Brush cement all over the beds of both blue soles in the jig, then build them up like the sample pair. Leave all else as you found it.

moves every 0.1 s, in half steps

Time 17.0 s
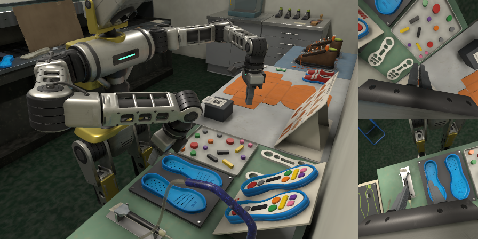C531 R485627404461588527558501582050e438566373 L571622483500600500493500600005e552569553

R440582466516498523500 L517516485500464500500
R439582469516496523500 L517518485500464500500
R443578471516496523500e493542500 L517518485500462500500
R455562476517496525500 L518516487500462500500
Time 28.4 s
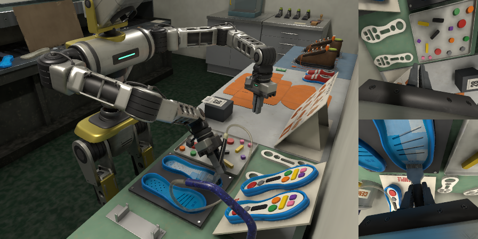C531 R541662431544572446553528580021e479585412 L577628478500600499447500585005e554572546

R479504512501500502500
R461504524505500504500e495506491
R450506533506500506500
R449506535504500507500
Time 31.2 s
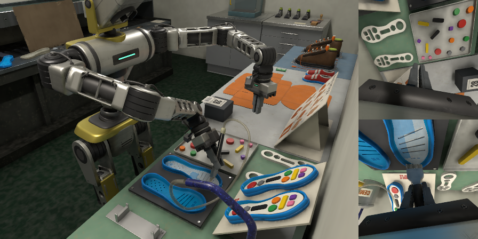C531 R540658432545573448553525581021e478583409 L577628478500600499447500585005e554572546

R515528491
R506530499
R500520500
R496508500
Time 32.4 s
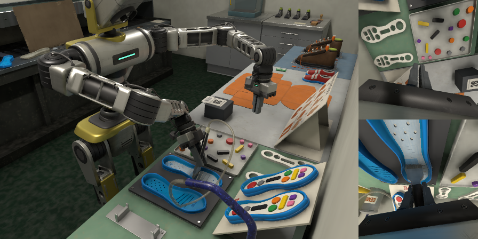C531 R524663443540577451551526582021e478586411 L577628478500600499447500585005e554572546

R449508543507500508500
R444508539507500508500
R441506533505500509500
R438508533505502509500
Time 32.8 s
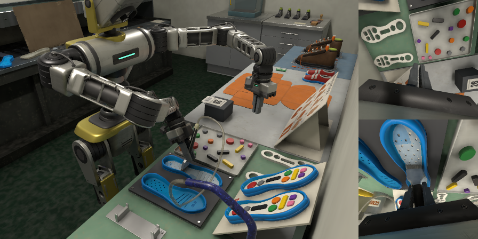C531 R513663451537580453550525583021e478589412 L577629478500600499447500585005e554572546

R440508532505502509500
R438508533506500510500
R442508532
R453508531504500507500
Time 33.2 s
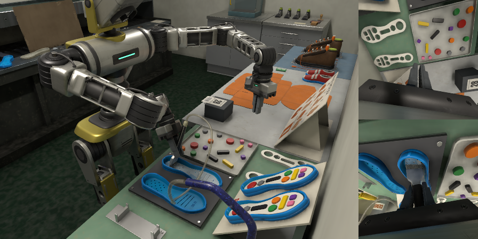C531 R502663457535582455550525583021e479591414 L577628478500600499447500585005e554572546

R470506520
hold
hold
hold
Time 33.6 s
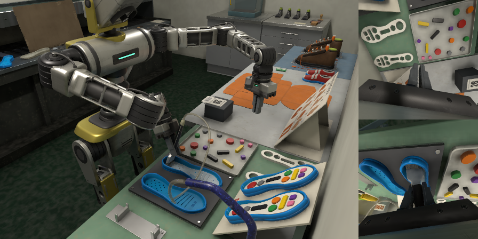C531 R500664458534583455550525583021e479592416 L577628478500600499447500585005e554572546

hold
hold
R498480501
R505456492
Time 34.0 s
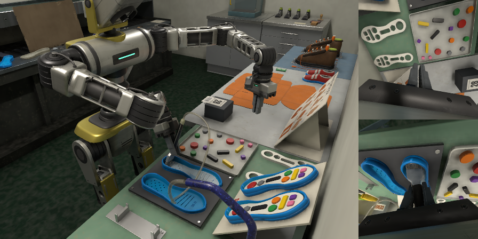C531 R500661458533583456549525584021e479591415 L577628478500600499447500585005e554572546

R520454464499500498500e492470463
R533470438495500496500
R541486417494500494500
R544498403491500494500
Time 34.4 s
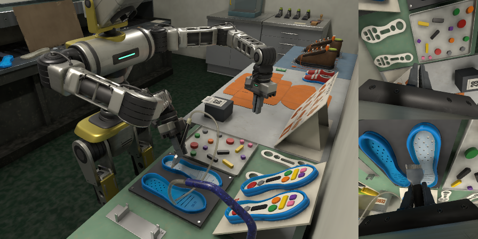C531 R507655444535581453550526583021e476584406 L577628478500600499447500585005e554571546

R546504398490500492500
R546504398492500491500
R546502398492500491500
R543502401490500492500
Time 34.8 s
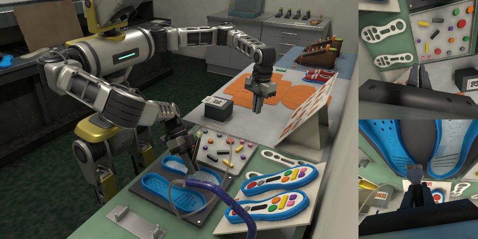C531 R517656422540576448552528581021e470579395 L577628478500600499447500585005e554571546

R540502411490500492500
R533504424493500492500e478496476
R525510445e482508483
R516520465499500498500
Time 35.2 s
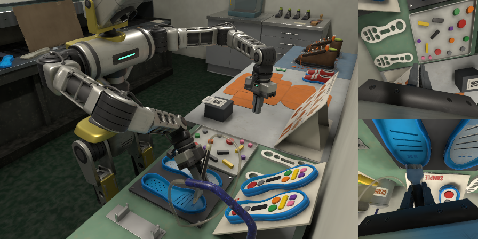C531 R524658408543572445553529580021e465578390 L577628478500600499447500585005e554572546

R510528485
R504532495
R500522500
R498508504
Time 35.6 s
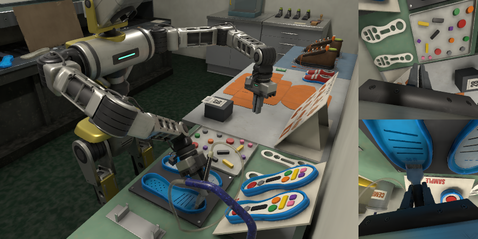C531 R525663406543571445553530580021e465581390 L577628478500600499447500585005e554572546

R486506520501500502500
R472506538503500505500
R456506547505500509500
R449508543507500508500
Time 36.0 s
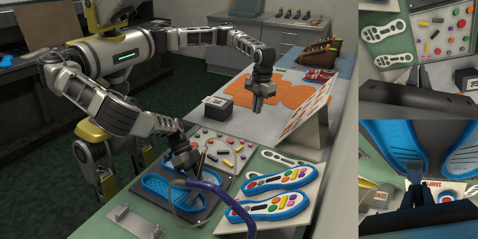C531 R519663413542573445552530580021e466582391 L577628478500600499447500585005e554572546

R441508531507500508500
R437508519505500509500
R436508518505500509500
R437508519505500509500
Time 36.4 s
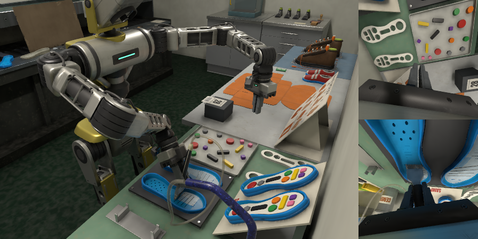C531 R507663418539576448551529581021e464582389 L577628478500600499447500585005e554572546

R439508527505500509500
R442508532505500509500
R446508538505502509500
R445508540505500509500
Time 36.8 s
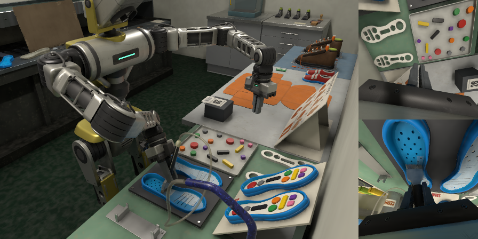C531 R496663424536579450550529582021e464584390 L577628478500600499447500585005e554572546

R444508543506500510500
R443508541506500510500
R446508538505500509500
R455504530504500507500
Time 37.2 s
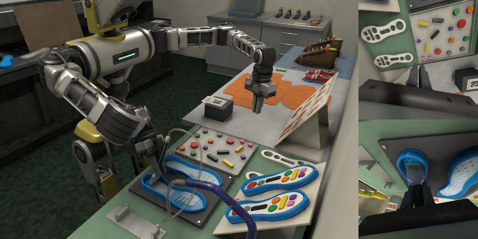C531 R486663432533581452549529582021e465588392 L577628478500600499447500585005e554572546

R479484512504500507500
R509464492502500503500
R543464471498500497500
R567480457495500491500
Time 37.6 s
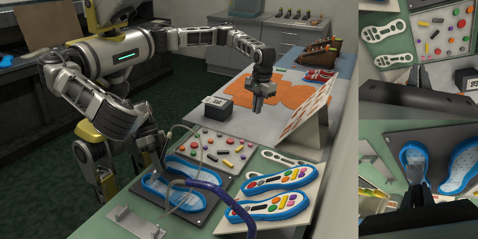C531 R490658429532582452549529582021e465584390 L577628478500600499447500585005e554572546

R584492445494500490500e486476480
R592496440494500487500
R594498439494500487500
R592496440494500487500
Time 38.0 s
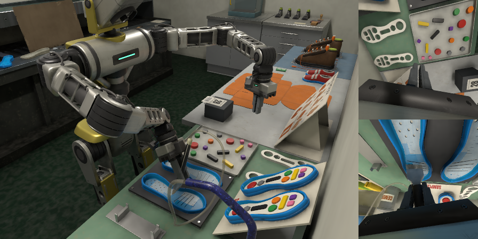C531 R510657416539576449551528581021e462579388 L577628478500600499447500585005e554572546

R584496445494500487500
R573498454494500490500
R551508469496498493500
R531518481
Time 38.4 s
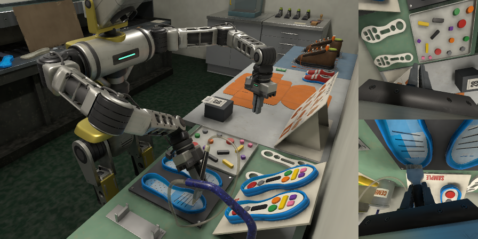C531 R523658407544572446553528580021e463578388 L577628478500600499447500585005e554572546

R515528491499500498500
R507530496
R500520500
R498508501
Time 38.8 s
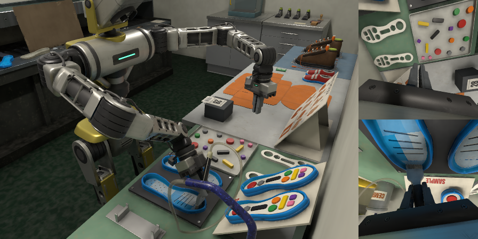C531 R525663406544571446553528580021e464582389 L577628478500600499447500585005e554572546

hold
hold
hold
hold
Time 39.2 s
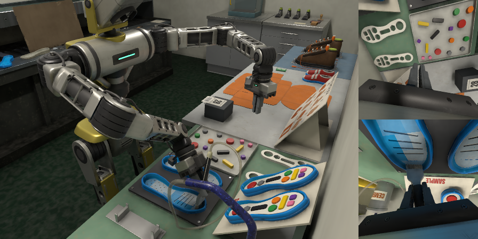C531 R525663406544571446553528580021e464582389 L577628478500600499447500585005e554572546

R479504512504500502500
R461504524505500504500
R449504531504500507500
R444506531505500509500
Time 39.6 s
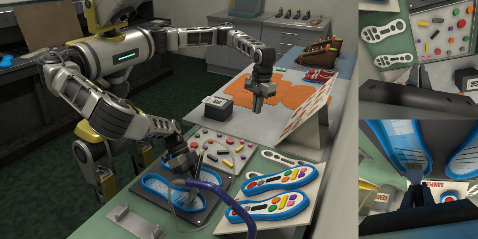C531 R517663411542574447552527581021e463582389 L577628478500600499447500585005e554572546

R443506530504500507500
R442506528504500507500
R443506530505500509500
R445506533505500509500
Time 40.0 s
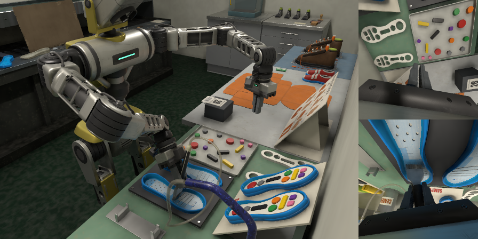C531 R506663417539577450551527582021e462582387 L577628478500600499447500585005e554572546

R446506535504500507500
R446506535504500507500
R446506535505502509500
R446506538505500509500
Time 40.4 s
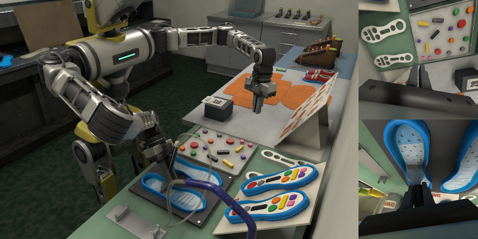C531 R495663424536580452550527582021e462585388 L577628478500600499447500585005e554572546

R447506539505500509500
R447506539505500509500
R449506535505500509500
R458502528504500507500
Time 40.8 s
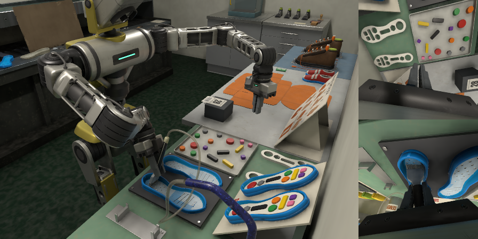C531 R485664431533582454549527583021e463588391 L577628478500600499447500585005e554572546

R483482510
R512462493
R547464469498500497500e489466481
R571480455495500491500
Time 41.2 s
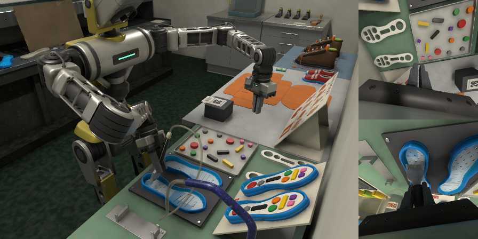C531 R490658428533582454549527583021e463585389 L577628478500600499447500585005e554572546

R587492443493500488500
R592496440494500487500
R594498439494500487500
R592496440494500487500
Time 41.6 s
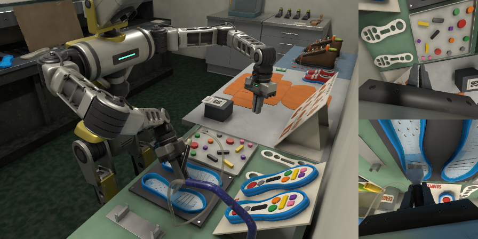C531 R510657415540577450552526581021e461579386 L577628478500600499447500585005e554572546

R584496445493500488500
R571498455493500488500
R550510470
R529520482
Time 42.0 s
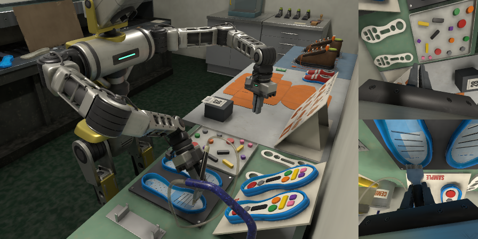C531 R523658407544572447554526580021e462579387 L577628478500600499447500585005e554572546

R514530492
R505532497
R502522499
R496508500
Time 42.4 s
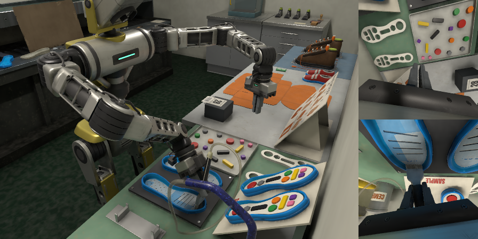C531 R525663406544572447553526580021e463582389 L577628478500600499447500585005e554572546

R476506503503500501500
R454506505505500504500
R440508513506500506500
R436508522507502508500
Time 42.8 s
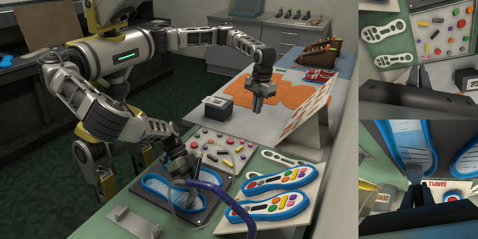C531 R516663408544573448552526581021e460582386 L577628478500600499447500585005e554572546

R442508532507502508500
R449508540507502508500
R450508544507500508500
R450508544507500508500
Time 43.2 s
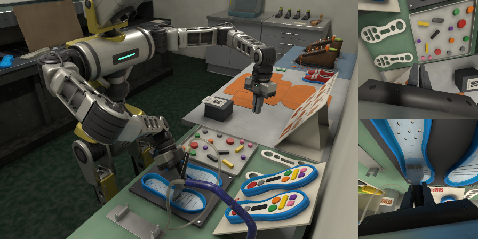C531 R506663416540577451552525582021e460583386 L577628478500600499447500585005e554572546

R448508541505500509500
R447508539505500509500
R444508539505500509500
R442508540505500509500
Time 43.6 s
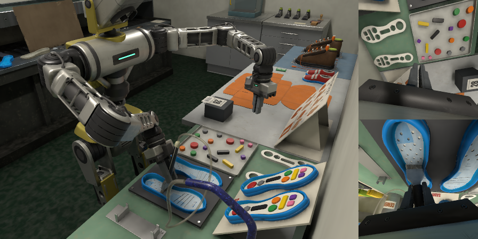C531 R495663424537580453551525582021e461585387 L577628478500600499447500585005e554572546

R441508538505500509500
R441508538506500510500
R447508537
R454508532505500509500
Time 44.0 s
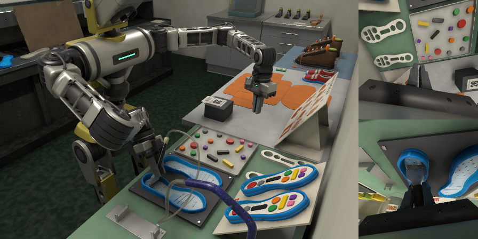C531 R486664431535582454550525583021e462589389 L577628478500600499447500585005e554572546

R470508520
R485508509
hold
hold
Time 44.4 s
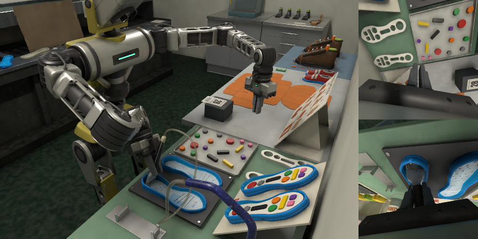C531 R484664432534583455550525583021e462591390 L577628478500600499447500585005e554572546

hold
hold
hold
hold
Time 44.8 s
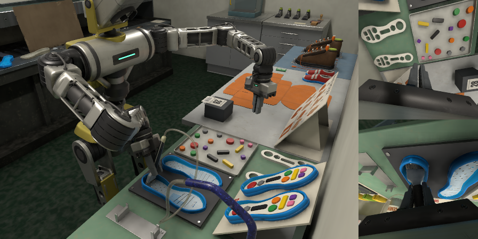C531 R484664432534583455550525583021e462591390 L577628478500600499447500585005e554572546

hold
hold
hold
hold
